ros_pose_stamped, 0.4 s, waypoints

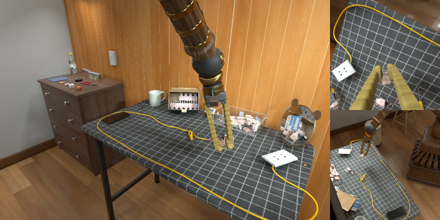R 682 678 97, 26 0 -97, -96 15 -25, 15. Camera 411 52 520, 8 91 -40, 100 -9 -2
pose: {position: {x: 0.6819, y: 0.6779, z: 0.0967}, orientation: {x: -0.648, y: 0.751, z: -0.082, w: 0.099}}
gripper: {position: 0.0154}

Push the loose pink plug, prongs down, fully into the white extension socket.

pose: {position: {x: 0.7374, y: 0.6754, z: 0.1260}, orientation: {x: -0.759, y: 0.606, z: -0.215, w: 0.105}}
gripper: {position: 0.0001}
